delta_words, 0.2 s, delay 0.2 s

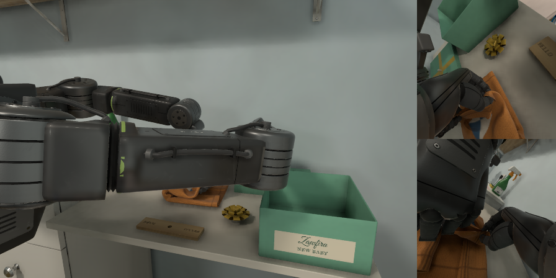R -6 280 743, -31 94 10, -78 -32 54, 2, tips 14 35 102, 18 49 104, 3 51 105, -10 47 103, -23 48 91. L -34 281 645, -35 93 13, -93 -36 6, 1, tips 13 -35 103, 17 -49 104, 3 -48 104, -10 -45 103, -24 -46 92. Base. Camera 326, 0 22 97, 100 2 0

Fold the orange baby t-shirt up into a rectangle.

R right 5 near 2 close 2t500499500i500499500m500499499r500503500l500503501 L right 5 near 3 tipaway 0 close 1t500499499i500501500m500499500r500496500l500496500 B500500500
